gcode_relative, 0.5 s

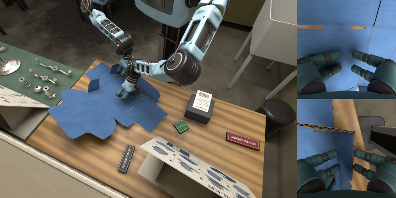R 258 -59 36, 0 0 -100, -100 1 0, 28, tips 18 -23 109, 19 22 109, -19 22 109, -19 -22 109. L 382 46 2, 40 -3 -92, 92 3 40, 20, tips 19 18 109, 19 -18 108, -19 -18 109, -19 18 109. Base. Camera 662 478 776, -40 -37 -84, -69 73 0

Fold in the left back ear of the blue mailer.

T1 G91 G1 X19.0 Y-0.2 Z2.2 A0.0 B0.0 C0.0 S14.4
T1 M100 (thumb) 0.0 6.6 -1.7
T1 M100 (index) 0.0 -5.6 -1.6
T1 M100 (middle) 0.0 -7.2 -2.1
T1 M100 (ring) 0.0 6.8 -1.7
T2 G91 G1 X0.0 Y0.0 Z0.0 A0.0 B0.0 C0.0 S39.3
T2 M100 (index) 0.0 1.1 0.0
